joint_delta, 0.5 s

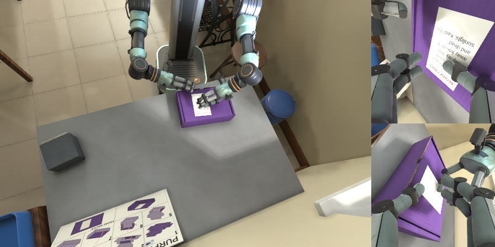R joints 19 6 70 76 -78 -70, 571 -76 114, 23 91 -34, 35 25 90, 24, tips 0 -22 145, 12 20 146, -12 20 147. L joints 39 -10 51 35 -75 -75, 649 -16 103, 19 -68 -70, -17 68 -71, 31, tips 0 23 144, 12 -25 147, -12 -24 147. Torso joints 751. Base. Camera 1000 -217 895, -32 13 -94, 10 99 11

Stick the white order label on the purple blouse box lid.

R472596579586469547543t500475500i500526500m500526500 L457486597474450536529t500528504i500500500m500500500 B500500500
